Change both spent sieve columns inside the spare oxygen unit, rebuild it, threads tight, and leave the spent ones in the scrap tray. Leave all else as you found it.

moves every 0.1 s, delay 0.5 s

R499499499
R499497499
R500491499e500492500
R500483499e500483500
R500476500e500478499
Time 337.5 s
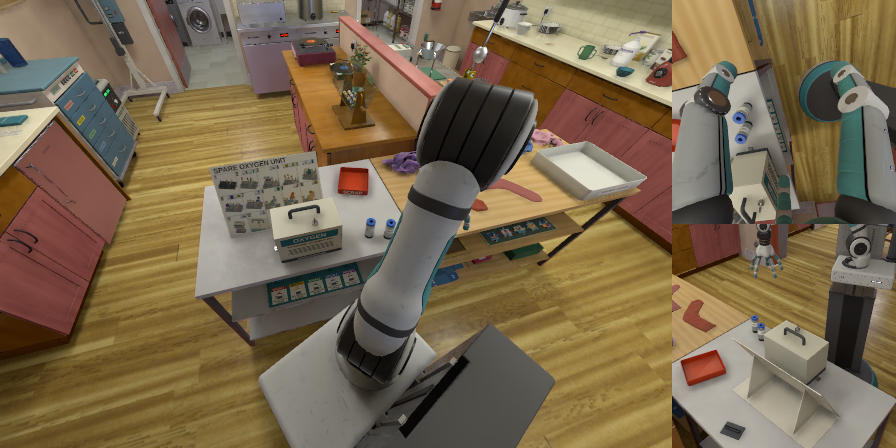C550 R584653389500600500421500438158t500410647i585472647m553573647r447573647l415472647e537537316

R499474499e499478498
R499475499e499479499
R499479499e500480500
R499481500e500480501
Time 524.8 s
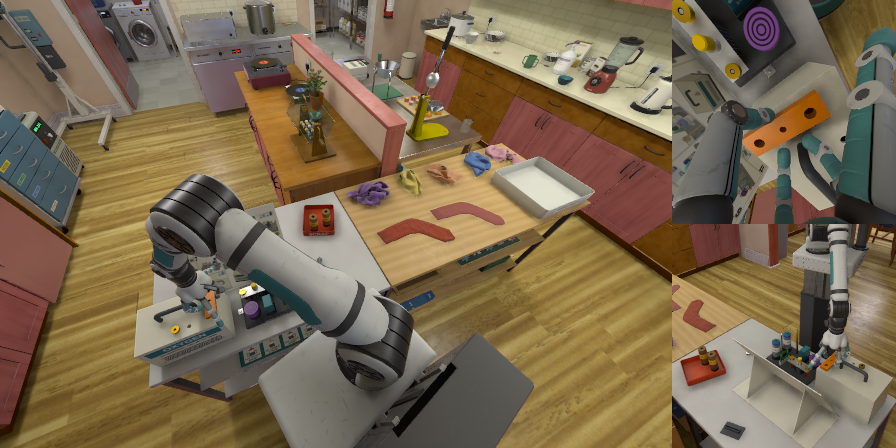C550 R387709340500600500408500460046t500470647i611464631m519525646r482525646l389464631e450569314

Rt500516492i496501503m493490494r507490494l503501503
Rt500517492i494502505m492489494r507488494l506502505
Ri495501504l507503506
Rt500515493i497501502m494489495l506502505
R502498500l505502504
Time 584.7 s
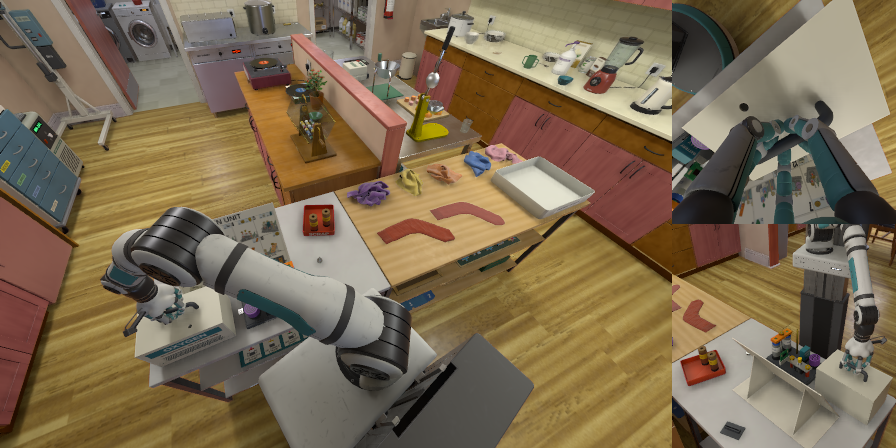C550 R365706327500600500459500591026t500488647i512496648m515521647r485521647l486495648e442578306

R501496500
R501488500t500504497
R502476500i491503495l506502496
R502462499
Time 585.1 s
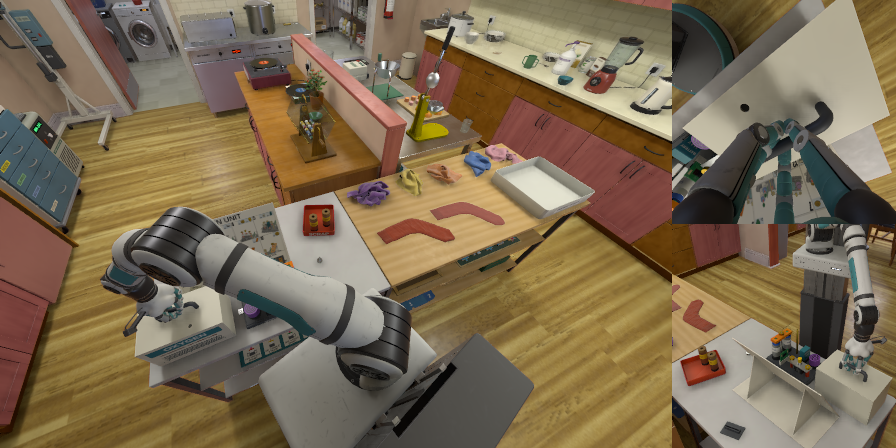C550 R365705327500600500459500591026t500491649i511497652m514523647r485522647l489497651e442578306

R505453500
R509448503t500503498
R517448507i492503496l505502496
R524450510
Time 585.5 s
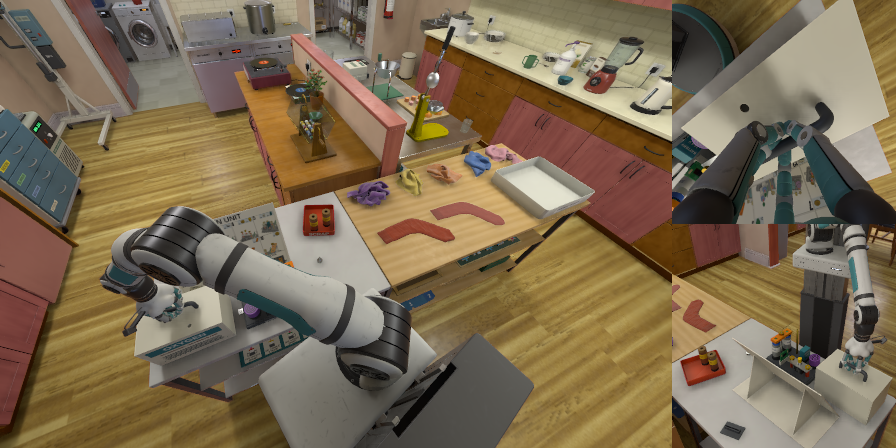C550 R365704327500600500459500591024t500492647i509498650m514522646r486521647l490497648e442577306

R530455513
R535460516
R539466517t500503498l505503497
R543471519i493504496
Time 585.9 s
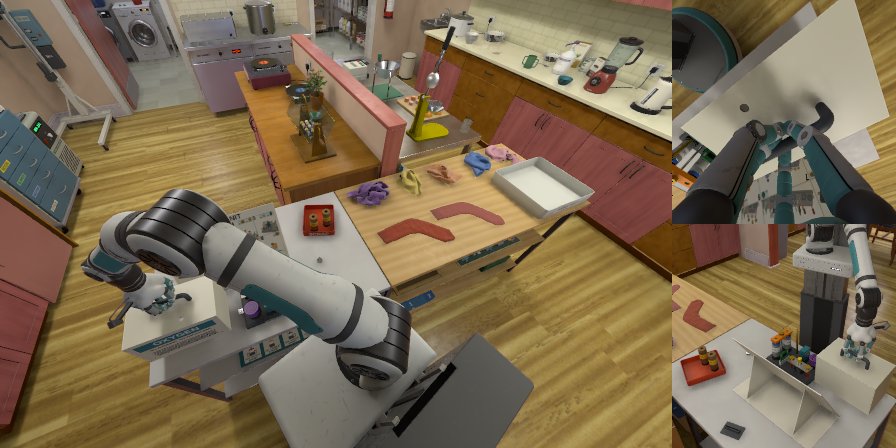C550 R367686328500600501459499591024t500492646i509498650m514522646r486521647l490497648e449566305

R546476520
R547480520
R548484521t500502498l504503497
R549487521500501499500
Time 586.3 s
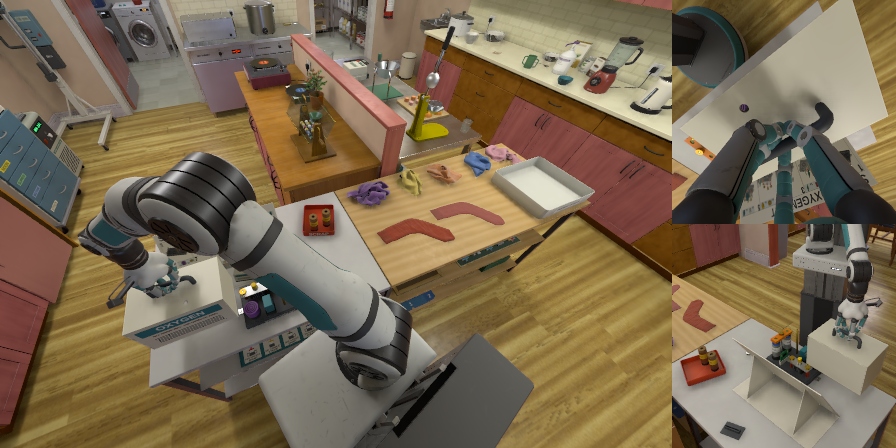C550 R378667334500600501459499591024t500492646i509498650m514522646r486521647l489497647e462552304

R550490522
R550493522
R549496521i494504496
R546499520
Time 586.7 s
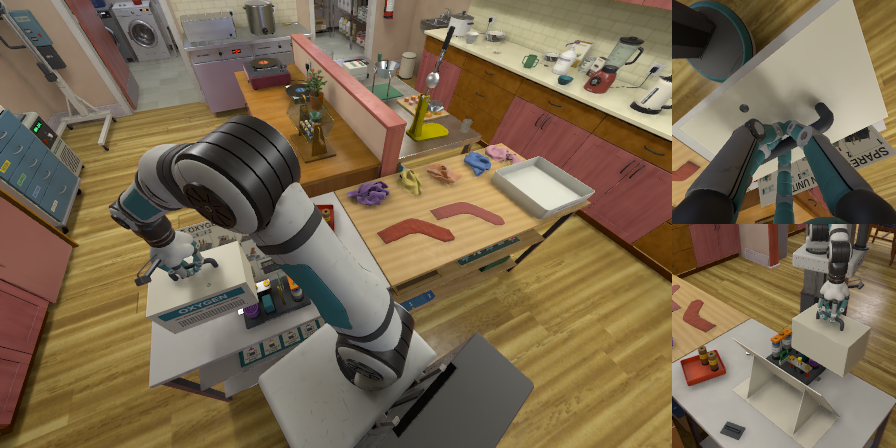C550 R397657342499600500459499591024t500491646i509498650m514522646r486521647l489497647e477541304

R537502516
R524503510
R513502505
R506500502500500500500i494505497r503495498l503503498
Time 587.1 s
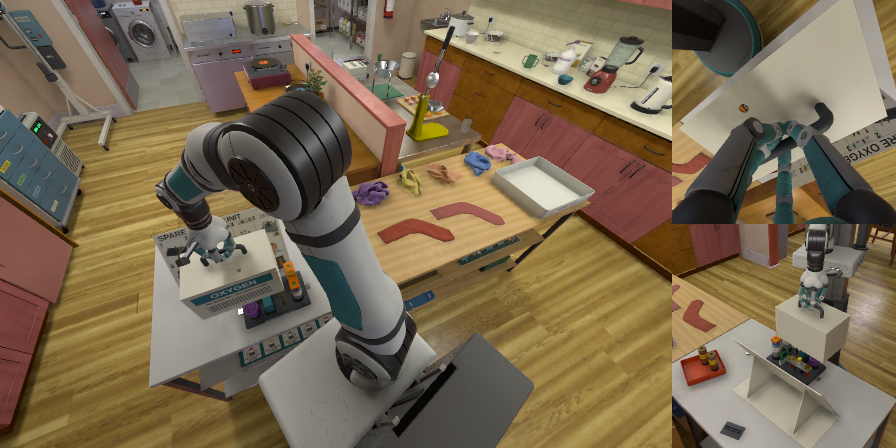C550 R418653352500600500460500592024t500491645i509498650m514522646r486521647l489497647e490535304

R504498501
hold
Rt500502498
hold
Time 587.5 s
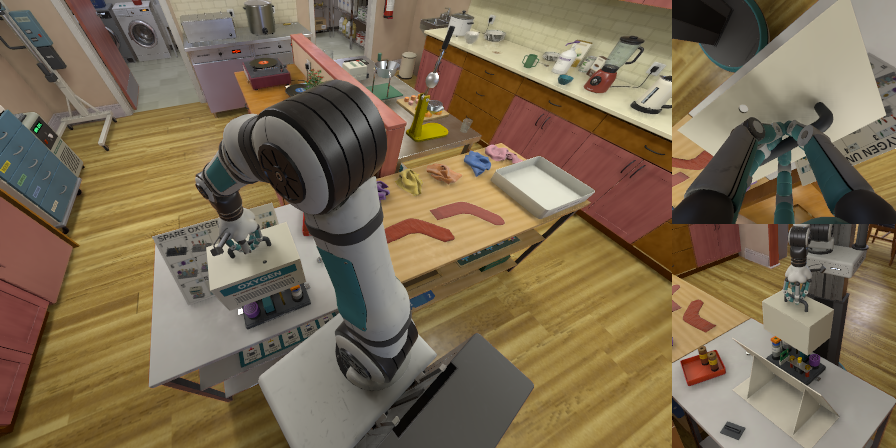C550 R434655359500600500460500592024t500491645i509498649m514522646r486521647l489497647e496533303

hold
hold
hold
hold
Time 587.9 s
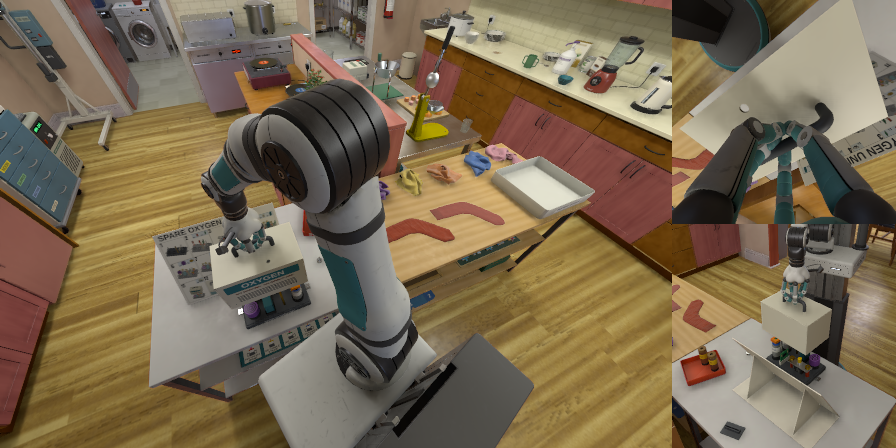C550 R435655360500600500460500592024t500491645i509499650m514522646r486521647l489497647e497533304

Rt500502499i495505497
hold
hold
hold
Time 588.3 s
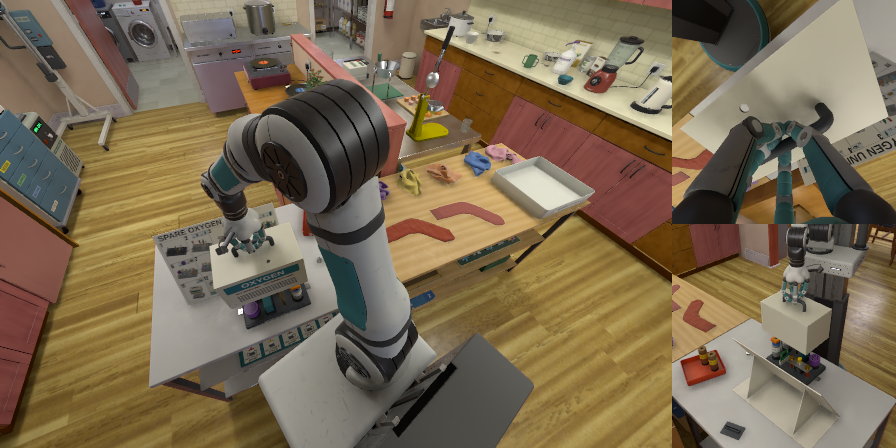C550 R435655360500600500460500592025t500491645i509499650m514522646r486521647l489497647e497533304

Rl503504498
hold
hold
hold
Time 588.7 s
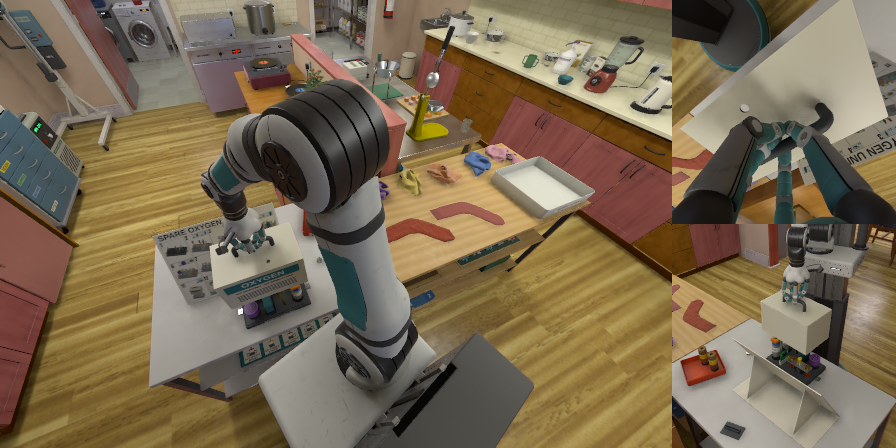C550 R435655360500600500460500592025t500491645i509499650m514522646r486521647l489497647e497533304

hold
hold
hold
hold
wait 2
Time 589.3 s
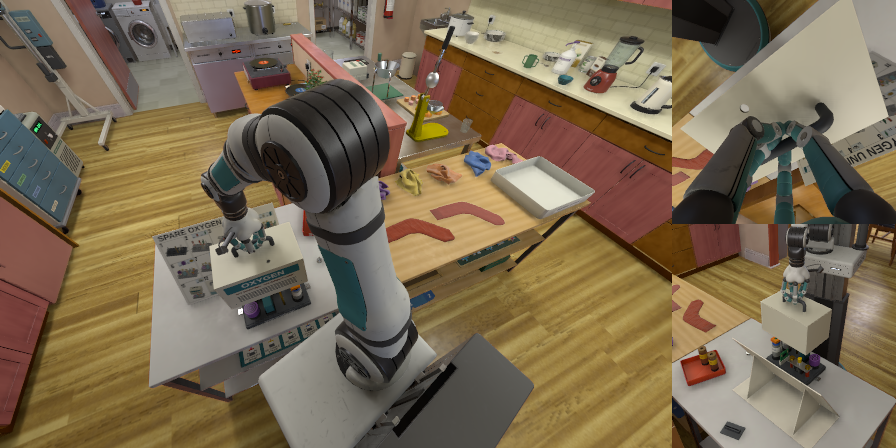C550 R435655360500600500460500592025t500491645i509499650m514522646r486521647l489498647e497533304

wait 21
R501505499500499501500
R501512498
R502521498
R502529499
R502532500
R502532500
R502532500501500501500
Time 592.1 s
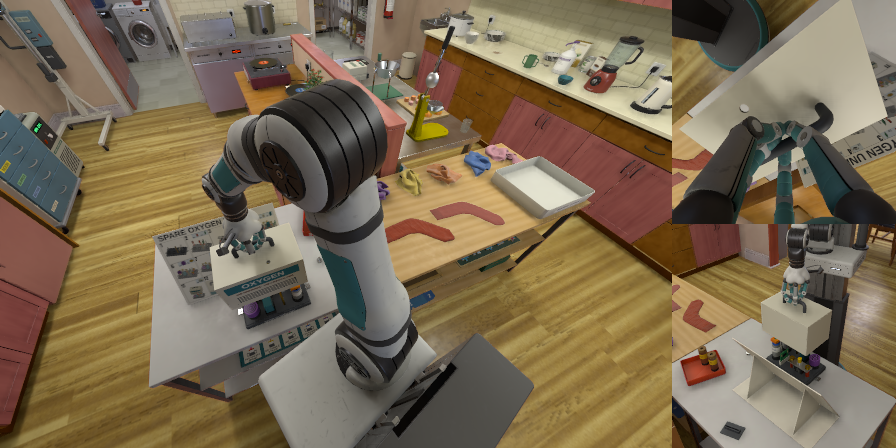C550 R435657359499600500459500591025t500491645i509499650m514522646r486521647l489498647e496534304

R502532499
R502532499
R502531500
R502529500
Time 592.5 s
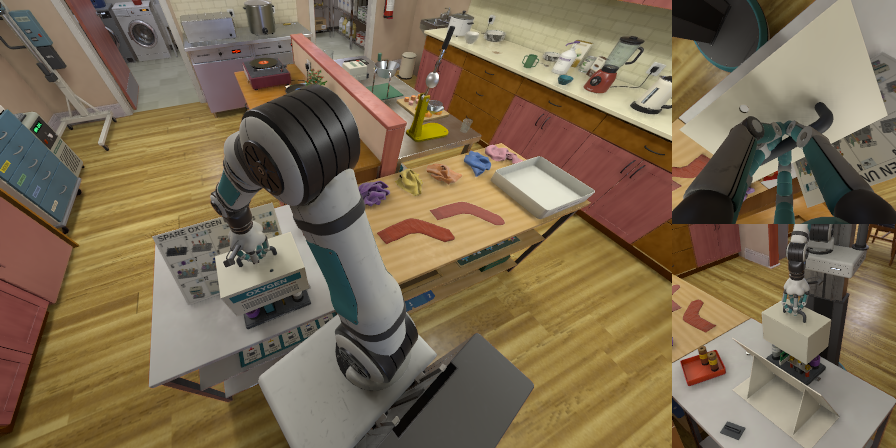C550 R435671359500600500459500591025t500491645i509499650m514522646r486521647l489498647e491537309

R502526500
R501519500
R501511500
R502507499
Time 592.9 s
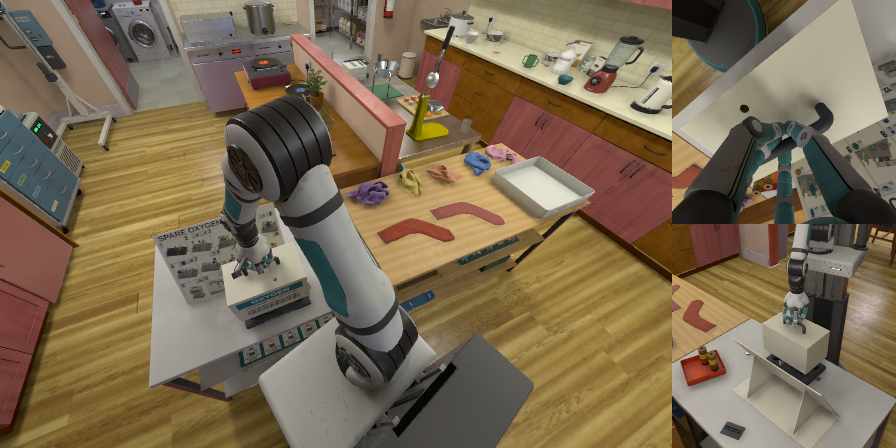C550 R435686359499600500459499591025t500491645i509499650m514522646r486521647l489498647e483542316

R502507499
R502506500
R501503500
R501500500
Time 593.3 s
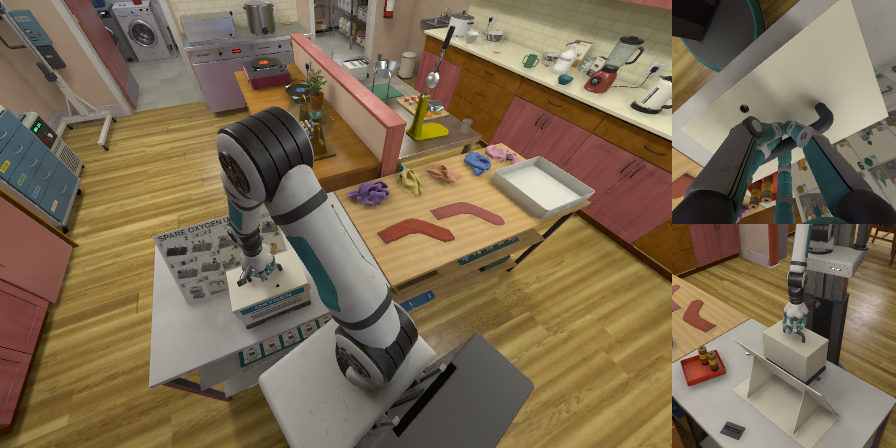C550 R435697359499600500459499591025t500491645i509499650m514522646r486521647l489498647e477548322

hold
hold
hold
hold
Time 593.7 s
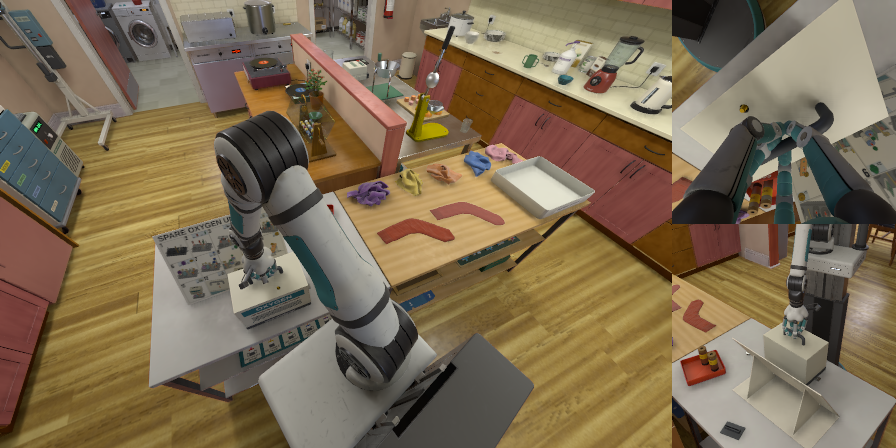C550 R435701359499600501459499591025t500491645i509499650m514522646r486521647l489498647e475550324

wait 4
R502499500500499500500t500501499i497505497l502503498
R502498500t500492501i506502499m501499499r500499499l493500500
Rt500478501i521497500m505503500r496504500l481496501
R501498500t500477500i528494499m507506500r494507500l475494501
Rt500481500i526493498r493507500l478494500
Ri514494498r496504500l489496499
Rt500496500i504497499
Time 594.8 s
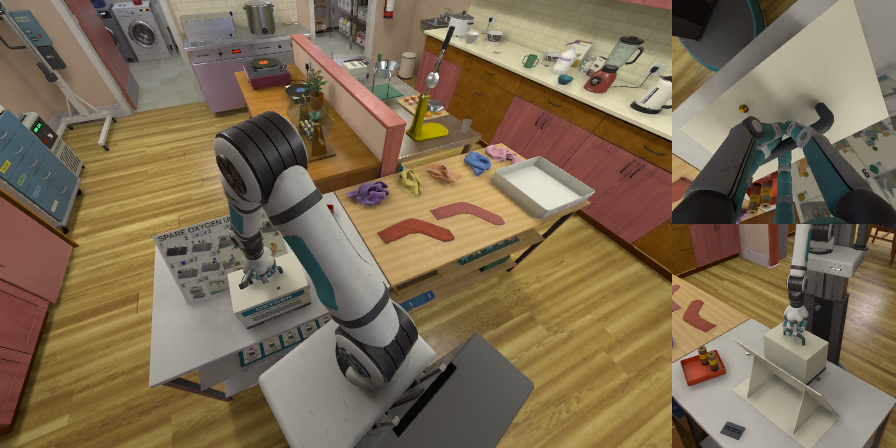C550 R435701359499600501459499591024t500491645i509499650m514522646r486521647l489498647e475551324

Rt500500501i499498500l500499500
Rl501499500
Ri498499500
Rt500501500l501499500
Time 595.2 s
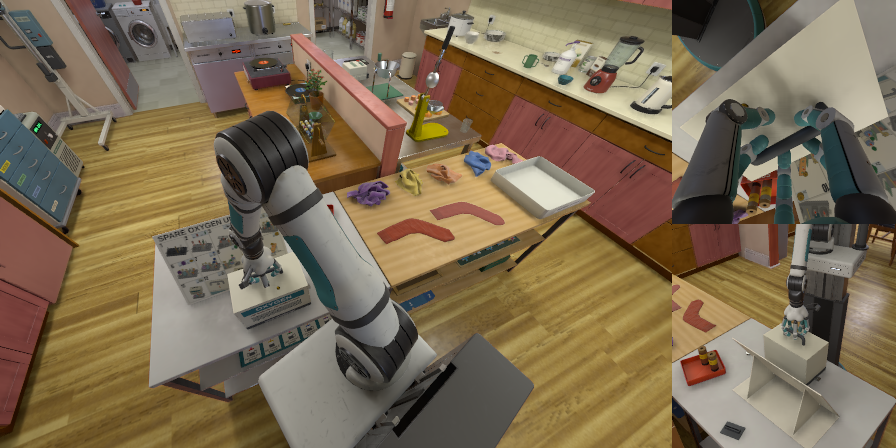C550 R435701359499600501458499591050t500467645i532494648m519527646r481527646l468492647e475550324

Rl501500500
R502498500l501500500
R502492500l501500500
R501485500t500501500i497500500m499499500r501499500l502500500
R501476499500498500500t500505500i494501500m497496500r503496500l505501500
R504470501500495500500t500508500
R513472511499490500500t500504500i494501499m497496500r503496500l505501500
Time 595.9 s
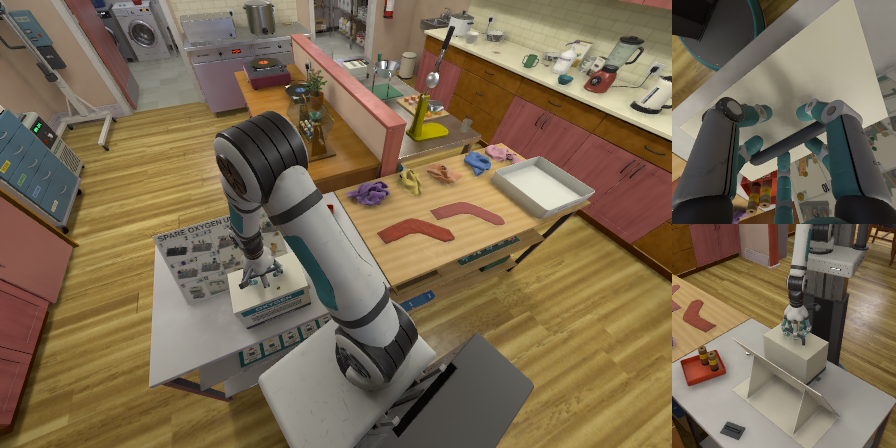C550 R435701359499600501458499591055t500464646i534490647m521528646r479528646l465490647e475550324

R523478522499485500500t500504500i495501500m497496500r503496500l505501500
R525485525500482500500t500503500i496501500l505501500
R524491523500482500500t500506498i491503497m495493497r505493497l508503497
R523496522500482499500t500501500i499501500m500499500r501499500l501500500
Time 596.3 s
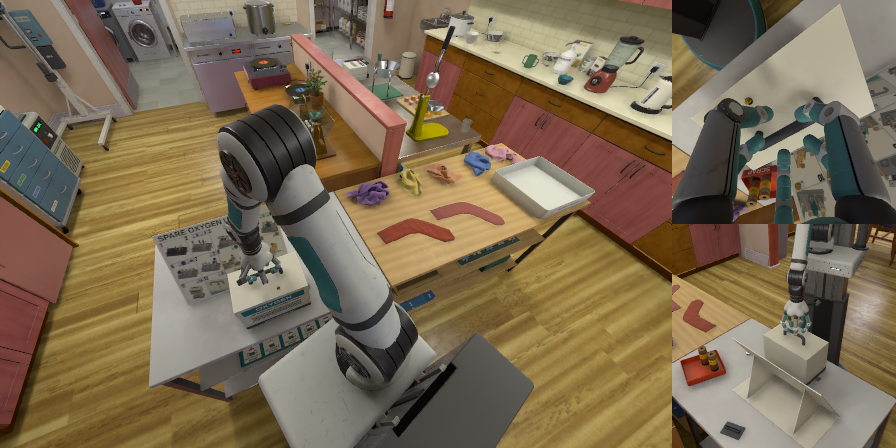C550 R435693359499600501456499590049t500467646i531490647m519526646r481526647l469490647e478547321

R523499522501481499500t500503499i495502498m497496498r503496498l505502498
R523503522501481500500t500508497i489504495m493491495r507491495l512504495
R523506522500482500500t500499501i503499501m501502501r499502501l498499501
R523509522500482499500
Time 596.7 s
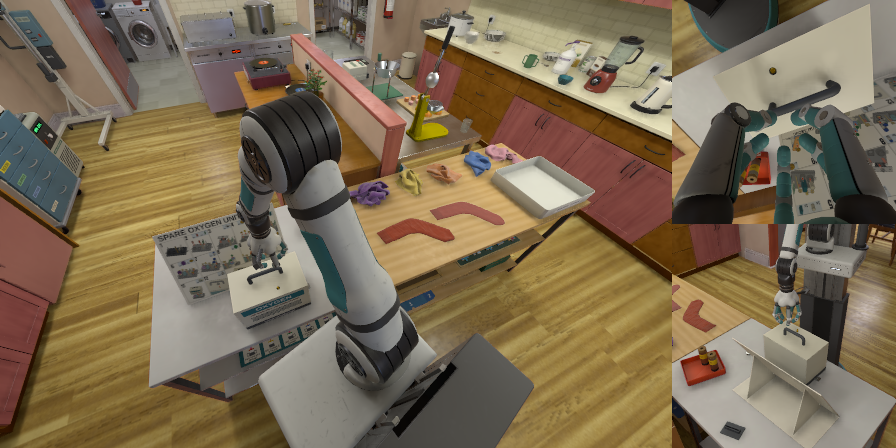C550 R444684368499600500437499578038t500473646i525492647m516522646r484522646l474492647e486542319

R522512521500482499500
R521514519501481500500
R520515519501481500500
R519517518500482500500
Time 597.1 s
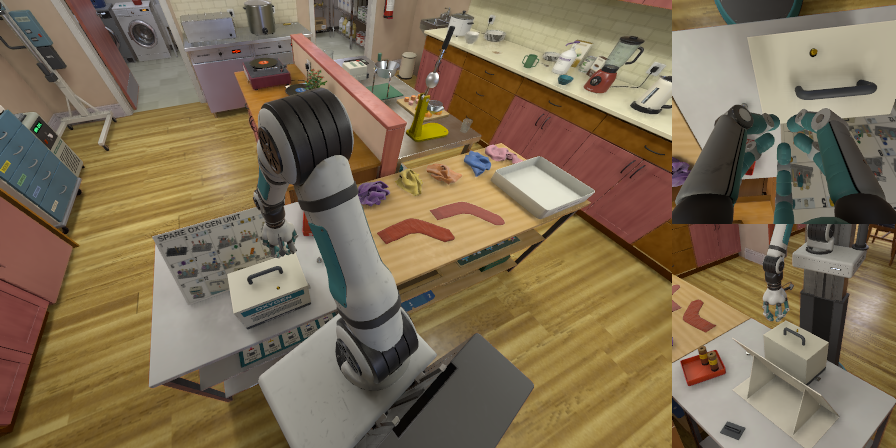C550 R453685378499600500418499557022t500479644i516495643m511515643r489515643l483495643e490543324

R518519517500482500500
R518520516501481500500
R517521516501481500500
R516523514501482500500
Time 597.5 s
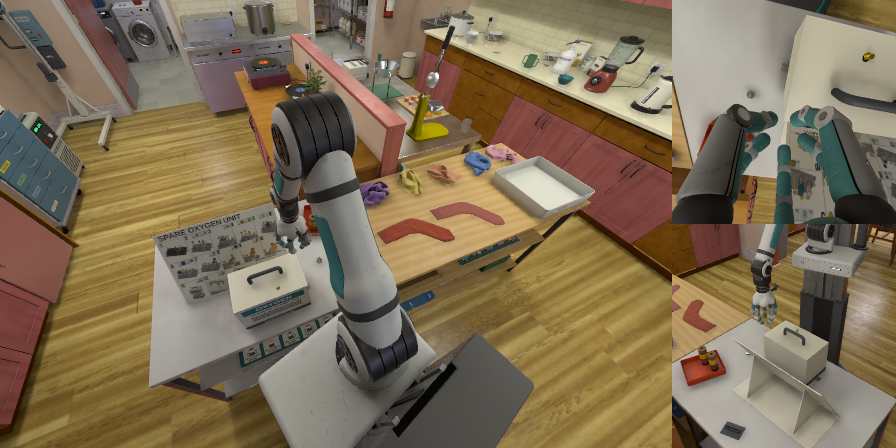C550 R462691387499600500405500531036t500474647i525492646m515521646r485521646l475492646e492547331

R515524514501482500500
R513524512500482500500
R513525512500482500500
R514527513501482500500
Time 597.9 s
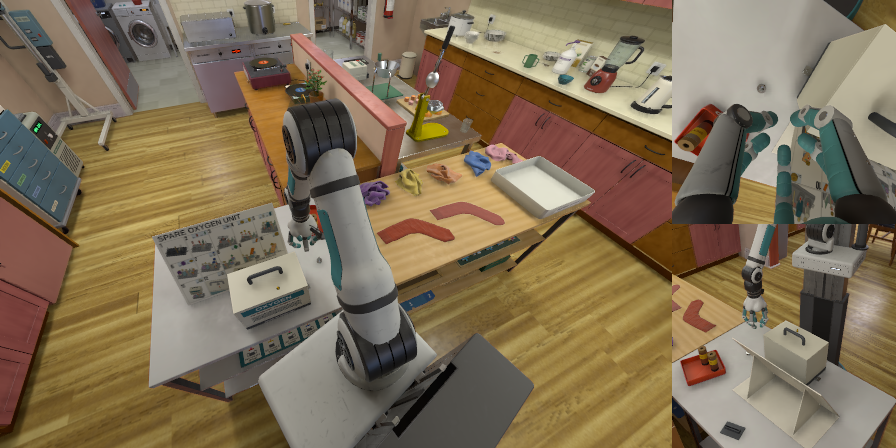C550 R470700395500600499400500504036t500474647i525492647m515521646r485521646l475492646e493553340

R514529512501482500500
R509532507501486500500
R503534502501491500500
R500527499501495500500
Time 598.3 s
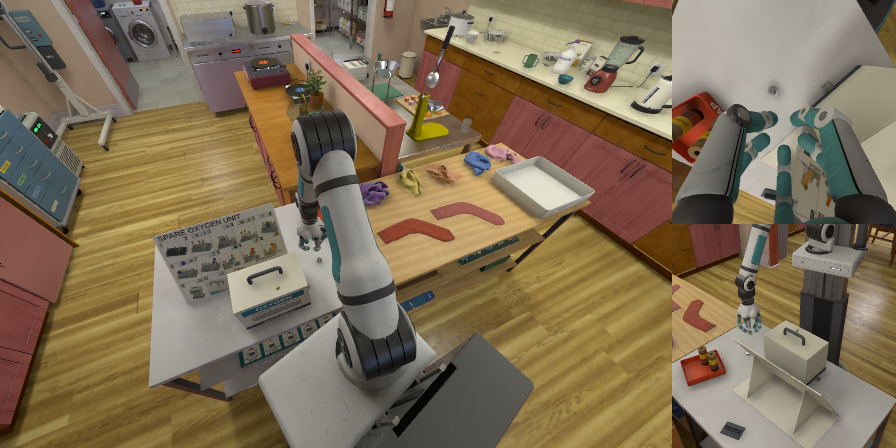C550 R476711401500600499403499476036t500474647i525492647m515521646r485521646l475492646e494561348

R500517498
R501508499
R501503499
hold
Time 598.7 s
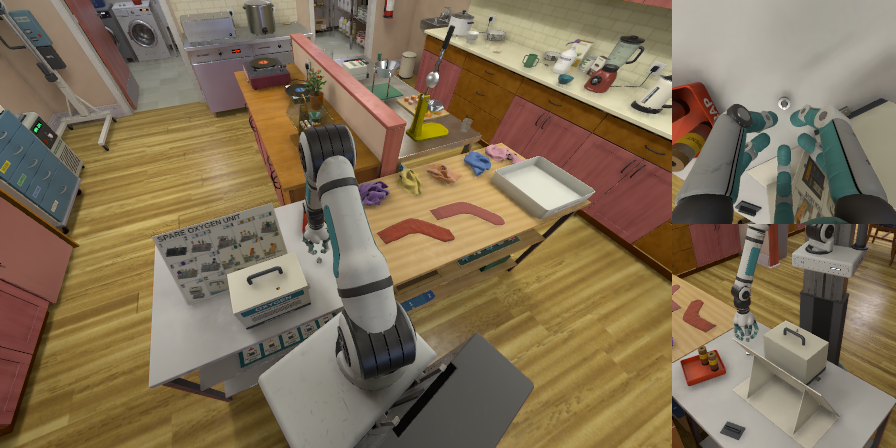C550 R480725405500600500411500454036t500474647i525492647m515521646r485521646l475492646e495571356

hold
hold
hold
R500499499
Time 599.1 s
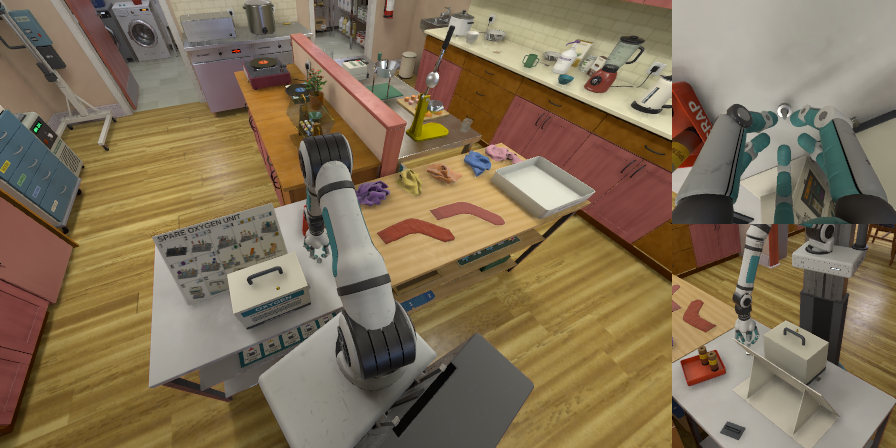C550 R480732405500600500413500451036t500474647i525492647m515521646r485521646l475492646e494578360

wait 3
R500506498
R500515498
R500526499
R501533500
R501529499
R501520499500500500500t500502500i498500500m500499500r501499500l501501500
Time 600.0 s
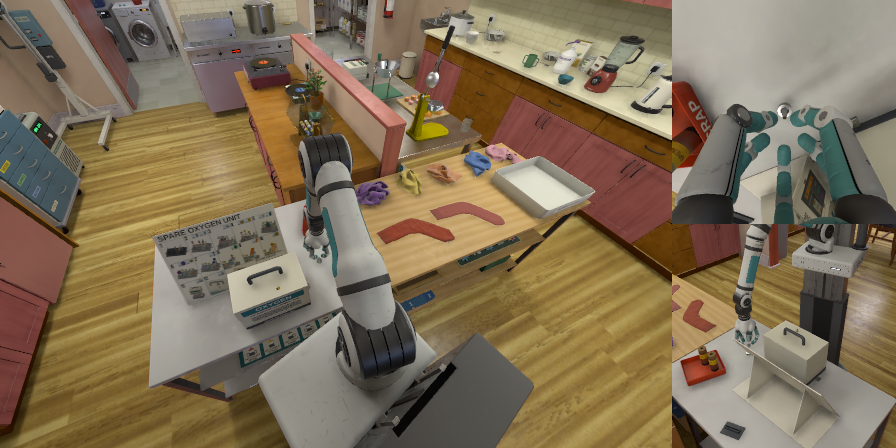C550 R480732405500600500413500451036t500474647i525492647m515521646r485521646l475492646e494578360

R500511499t500505500i495501500m498497500r502496500l504502500
R500506499t500505500
Rt500505500i495502500m497497500r503496500l505501500
R501500499t500505500i495502500m497497500r503496500l505501500
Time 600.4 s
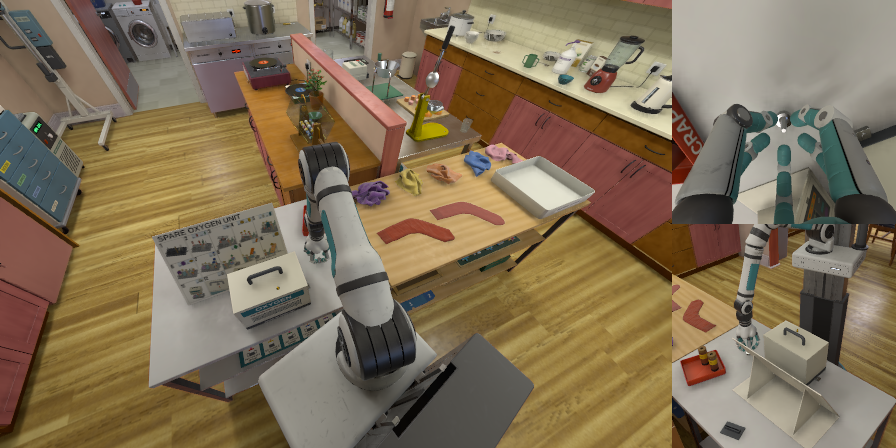C550 R480743405500600500413500451036t500474647i525492647m515521646r485521646l475492646e493587364

Rt500505500i495502500m497497500r503496500l505501500
Rt500501500i495502500m498496500r502498500l505502500
Ri500500499m498496500r500500499l501500500
Rt500507497i491503495m496494496r506492495l508503496
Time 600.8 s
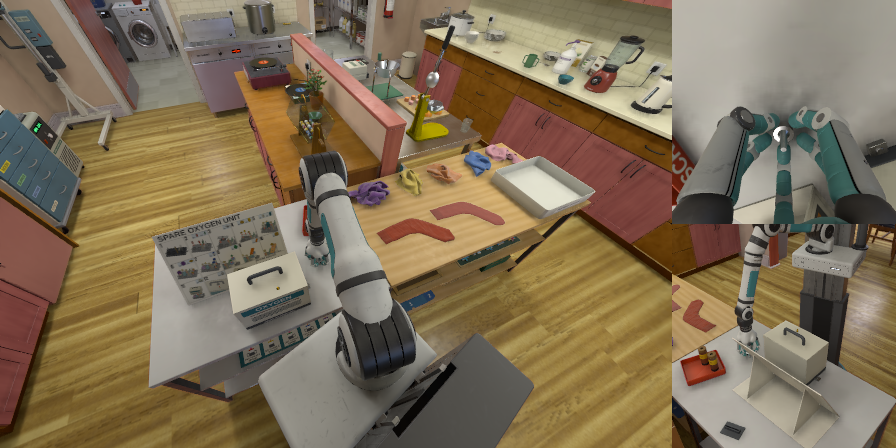C550 R480749405500600500413500451030t500478647i521493647m514519646r486518646l478493647e492593365

Rt500514493i482505489m491488491r511485490l516505490
Rt500518490i476507485m487482486r514480486l522508485
R500498499
R501492499i478507486
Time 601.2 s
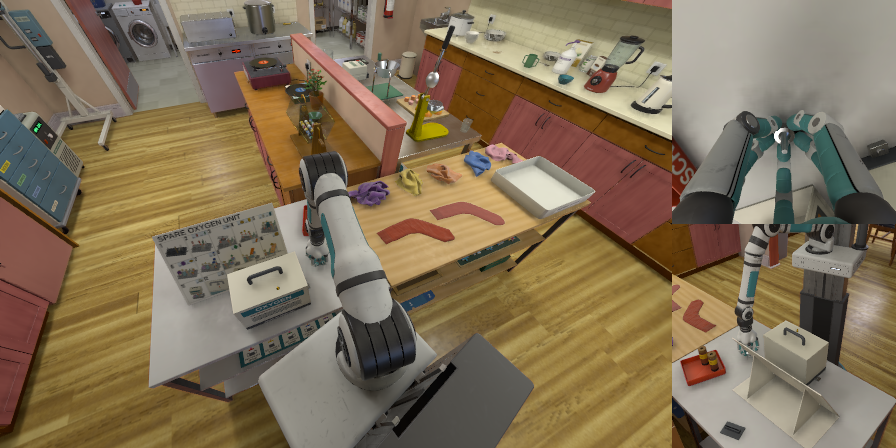C550 R480749405500600500413500451023t500482647i518494648m512517647r488516647l482494647e492593365

R501483499500499500500l520508487
R501471496500494500500t500515491m489482487
R502462492500489500500
R502460488500485500500
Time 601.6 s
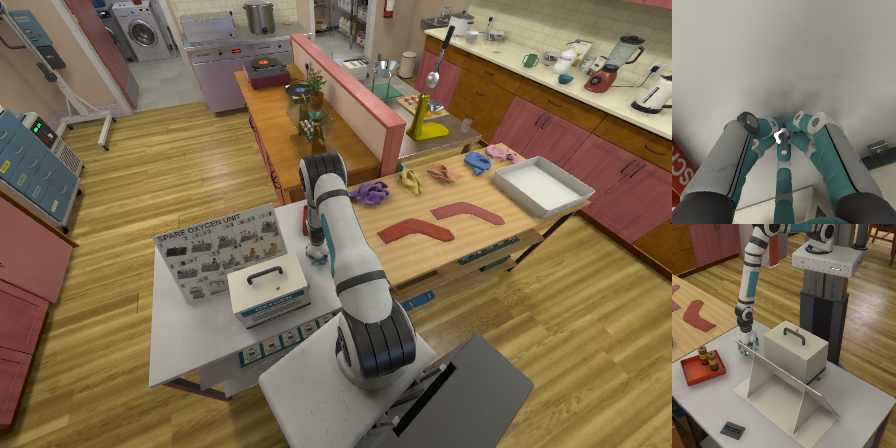C550 R480749404500600500413500451020t500484646i516495646m510515646r489515646l484494646e492593365

R502463485500482500500
R502465483500481500500
R501466482500481500500
R500467480499481500500i479508487
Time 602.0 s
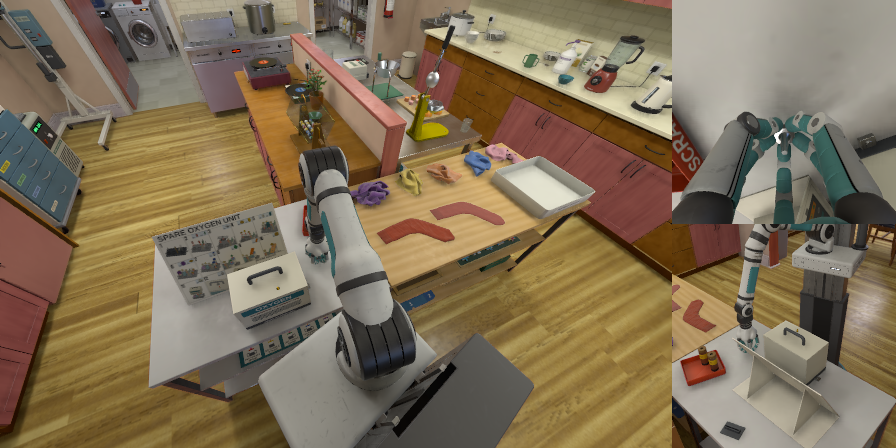C550 R480742404500600500415500448020t500484646i516495646m510515646r489515646l484494646e493587363

R499468478499481500500
R498469477500481500500
R498470477500481500500
R496471475499480500500
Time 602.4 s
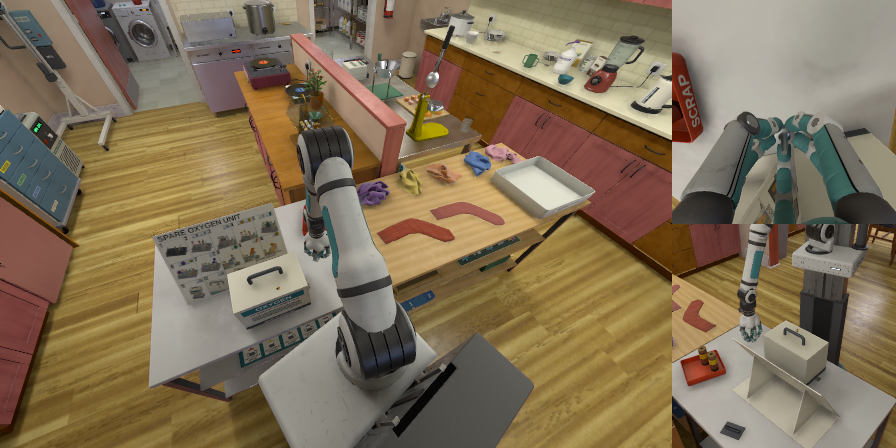C550 R481726398500600501431500428019t500484646i516495646m510515646r489515646l484494646e494571356

R494472474499480500500
R492473474500481500500
R490475473500481500500
R487478472500481500500r513480486l520509487
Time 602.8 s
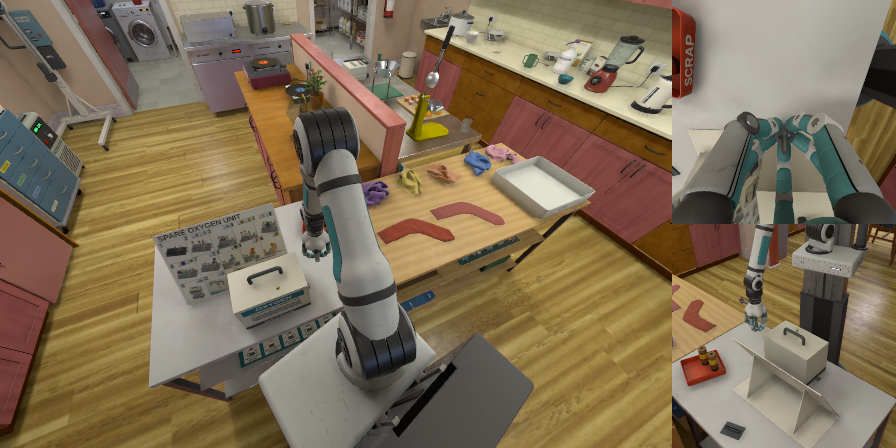C550 R480712389500600501454500411019t500484646i516495646m510515646r489515646l484494646e495558346

R484480472499481500500
R481483473499481500500
R478487473500481500500
R475491474500481500500
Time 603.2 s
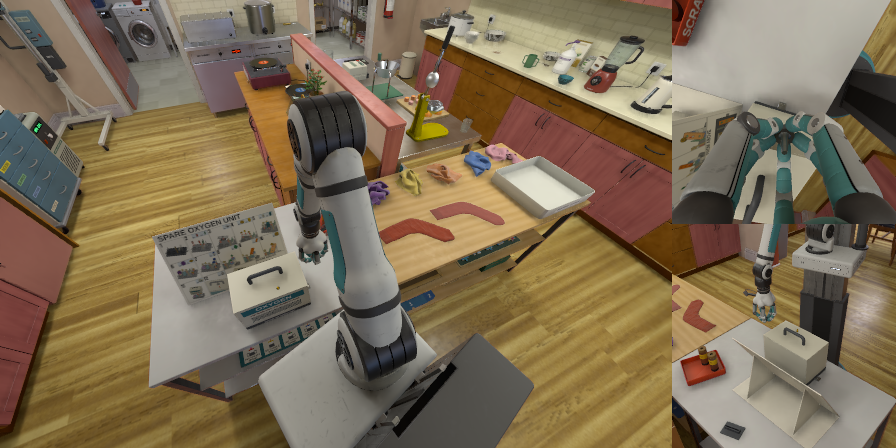C550 R477700378500600500483500401019t500484646i516495646m510515646r489515646l484494646e496547334

R473496476499481500500
R471502479499481500500
R471508481499482501500
R471516485500484501500
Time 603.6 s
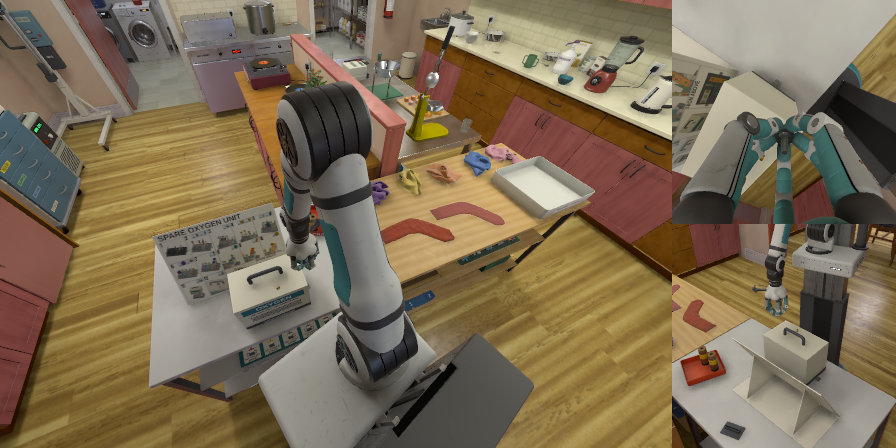C550 R470691366500600500512500401019t500484646i516495646m510515646r489515646l484494646e496540322

R474522489500488501500
R485520494500494501500
R496514498i479508487m490481487r512480486l520510487
R502508500
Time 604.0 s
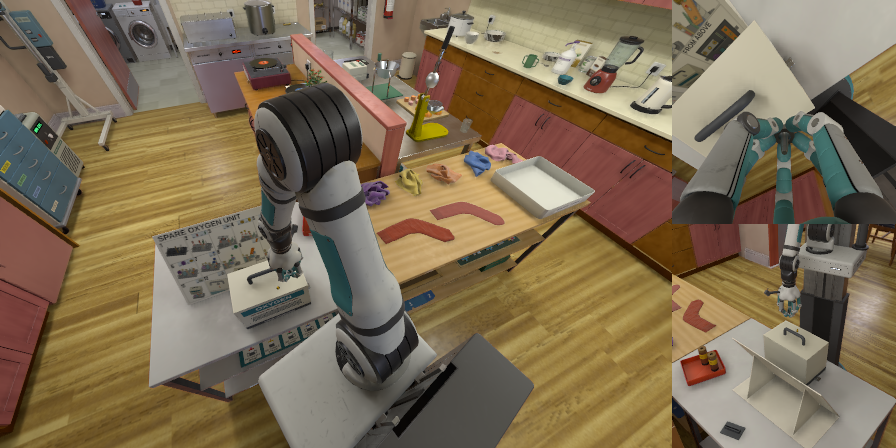C550 R458690356501600500541500409019t500484646i516495646m510515646r489515646l484494646e491539316

R503503500500500500500
R502501500
hold
hold
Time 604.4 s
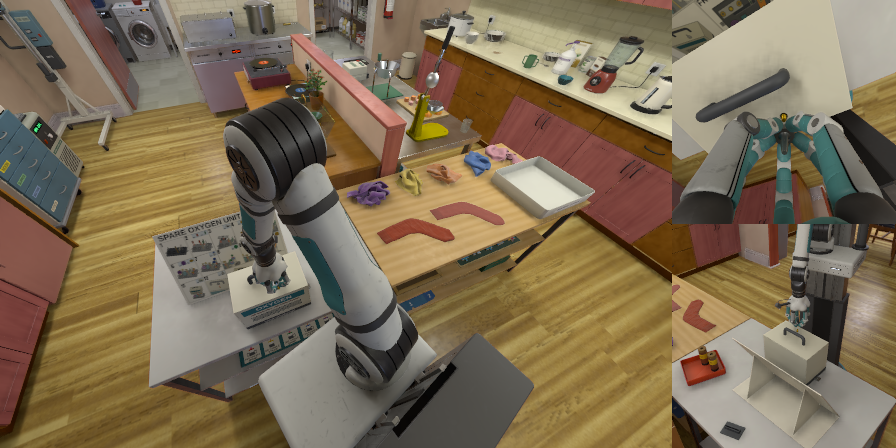C550 R447698351501600500556500417019t500484646i516495646m510515646r489515646l484494646e481544319

hold
hold
hold
hold
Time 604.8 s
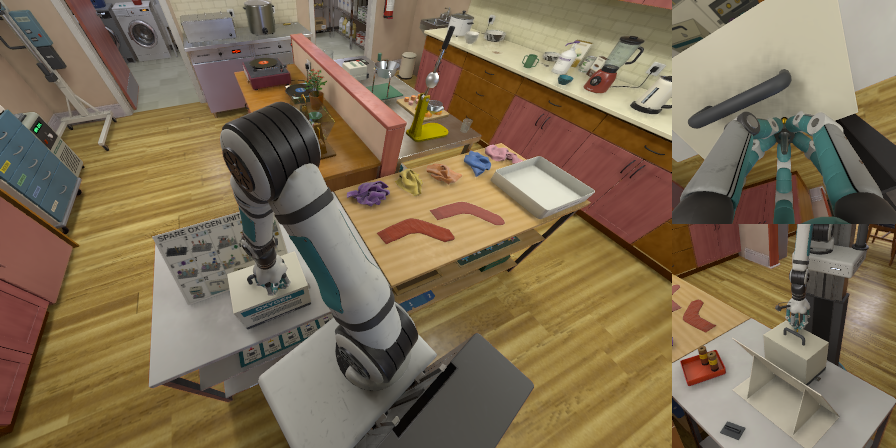C550 R447700351501600500556500417020t500484646i516495646m510515646r489515646l484495646e479546320

R502499500
Ri480509487m489481487
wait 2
R502502500
R502505501
R502507501
R502507500
R502505500
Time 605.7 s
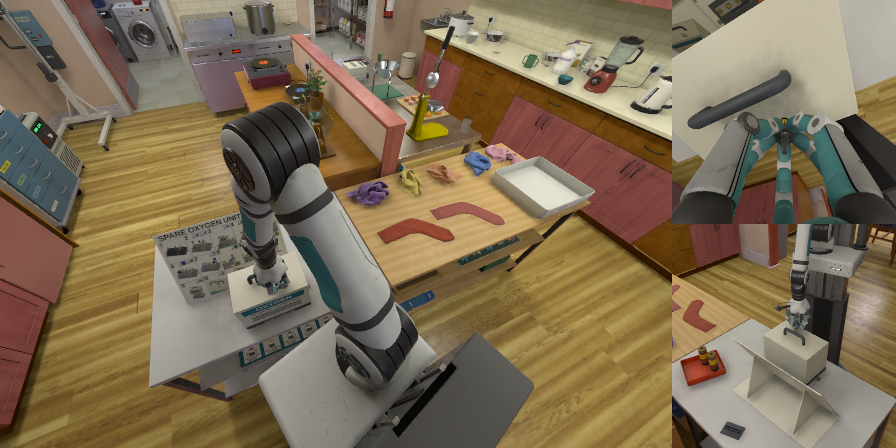C550 R447701351501600500556500417020t500484646i516495646m510515646r489515646l484495646e479546320

R501503500500503501500
R502502500500522501500
R502500500500542500500
R502500500500551500500
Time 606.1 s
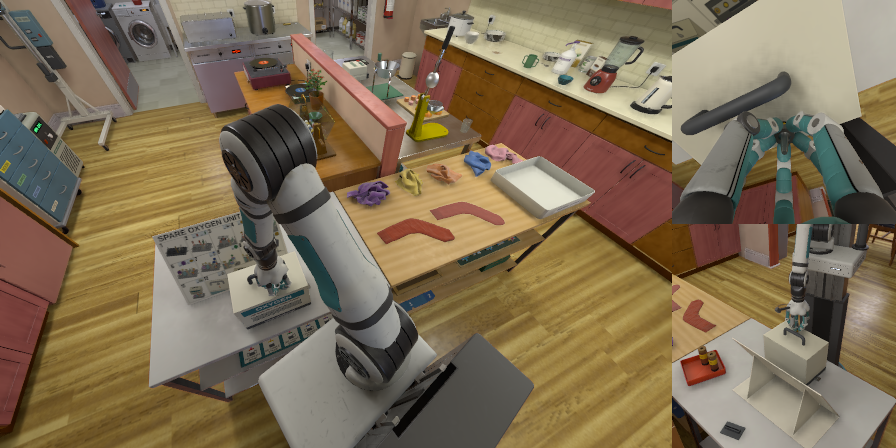C550 R447703351501600500556500417020t500484646i516495646m510515646r489515646l484495646e478547322

R502500500500552500500
R501500500500553500500
R501500500500553500500
R501500500500552500500
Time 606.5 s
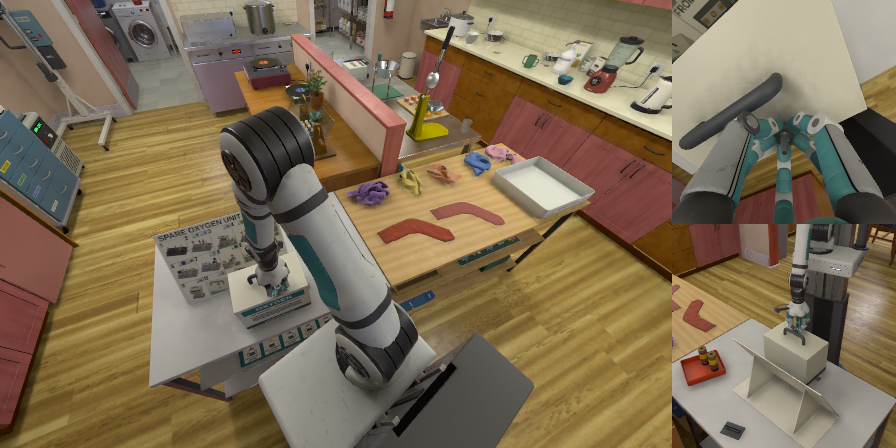C550 R447705351500600500536500407020t500484646i516495646m510515646r489515646l483495646e477549323

R501500500500552500500
R501500500500553500500
R501500501501553500500
R500500501501553500500
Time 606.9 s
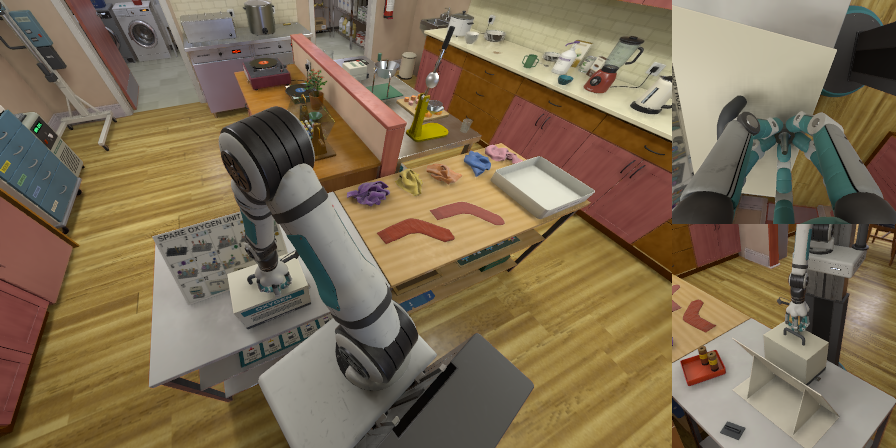C550 R447705351500600500459500409020t500484646i517495646m511515646r489515646l484495646e477549323

R500500501500552501500
R500500501500552501500
R500500501500553500500
R500500502501553500500
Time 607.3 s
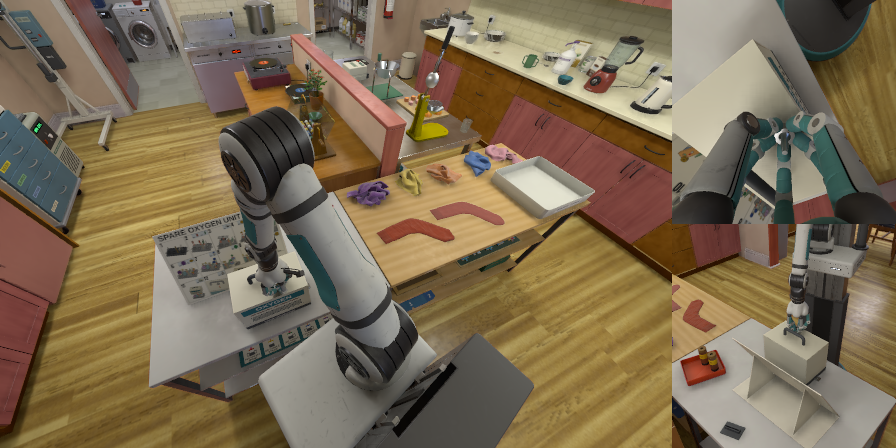C550 R447705351501600500406500465020t500484646i517495646m511515646r489515646l484495646e477549323

R501500502501553500500m487482486r511480487l520508487
R501500502501552501500
R501500502500552501500
R501500502500553501500
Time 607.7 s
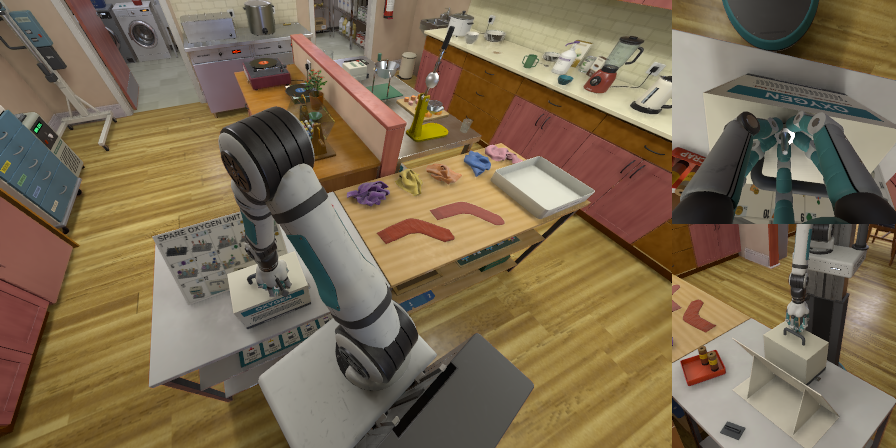C550 R447705351500600500410501543020t500484646i517495647m511515646r489515646l484495646e477549323

R501500502501553500500
R501500502501552500500
R501500502500552500500i478508486m488483488r511482488
R502500502500553500500
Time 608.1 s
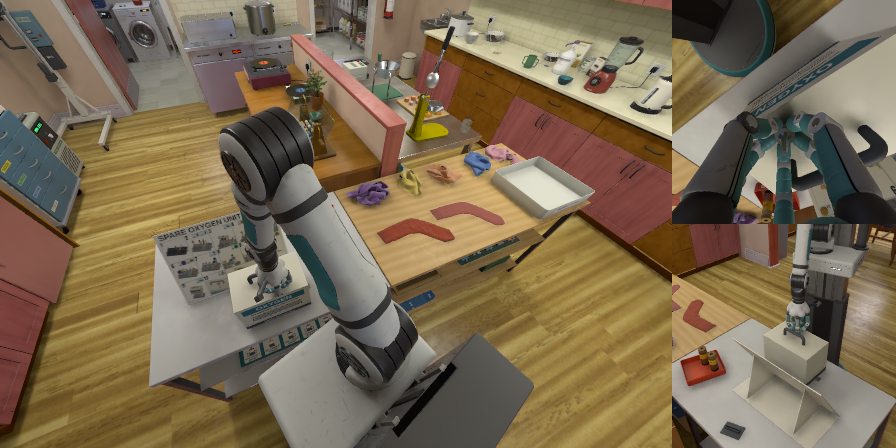C550 R447705351500600500467500594019t500484646i517495647m511515646r489515646l484495646e477549323

R502500502501553500500
R502500502501553500500
R502500501501553500500
R502500501500552500500
